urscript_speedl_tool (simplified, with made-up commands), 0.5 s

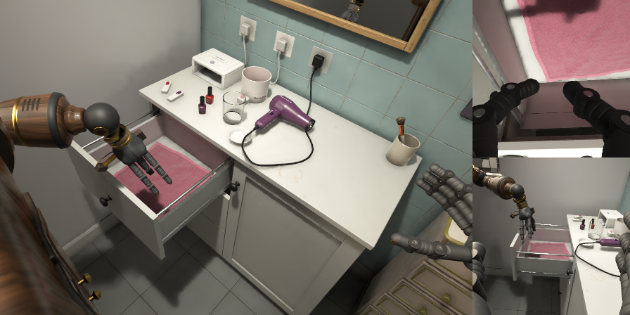R 335 378 278, -78 -1 62, 62 -14 78, 126, tips 0 -75 145, 23 74 147, 0 74 147, -23 74 147. L -209 672 593, 25 93 25, -65 -3 76, 22, tips 0 21 145, 23 -103 129, 0 -19 147, -23 -103 129. Camera 1503, 7 72 69, 100 -9 0

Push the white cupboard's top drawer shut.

right: speedl(in_tool([0.000, 0.000, 0.001, 0.00, 0.00, 0.00]), a=5)
right: rq_move(0)
right: set_thumb([0.000, 0.000, 0.000])
right: set_index([0.000, 0.000, 0.000])
right: set_middle([0.000, 0.000, 0.000])
right: set_ring([0.000, 0.000, 0.000])
left: speedl(in_tool([0.012, -0.032, -0.040, 0.02, -0.10, 0.03]), a=5)
left: rq_move(210)
left: set_thumb([0.000, 0.000, 0.000])
left: set_index([0.000, 0.000, 0.000])
left: set_middle([0.000, 0.000, 0.000])
left: set_ring([0.000, 0.000, 0.000])
